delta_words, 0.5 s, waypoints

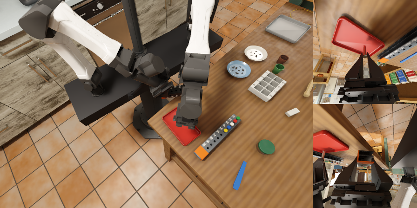R -6 585 376, 67 73 12, -17 -1 99, 40. L 75 583 236, -8 92 -37, 97 -1 -23, 13. Camera 1468, -6 88 48, 100 7 0

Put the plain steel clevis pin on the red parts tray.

R right 0 tipaway 0 close 10 L down 21 near 5 tipaway 0 close 10
